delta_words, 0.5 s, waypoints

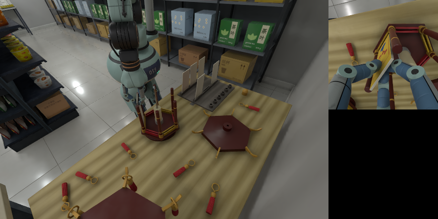R -135 389 463, -3 100 -2, 99 3 11, 1, tips 0 -11 147, 7 4 146, -5 4 146. Base. Camera 562, -5 69 72, 100 8 0

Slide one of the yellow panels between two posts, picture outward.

R left 1 down 8 away 1 tipaway 0 close 1t501514492i488490492m512488491 B500500500
